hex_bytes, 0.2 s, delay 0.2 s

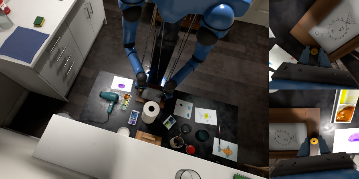R 67 1200 525, 0 100 0, -99 0 11, 31. L 270 1198 464, 0 100 0, -35 0 94, 32. Base. Camera 1244, 1 91 40, 100 -2 0

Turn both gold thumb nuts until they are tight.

800800800800800800FEA800800800800800800F7F800800800
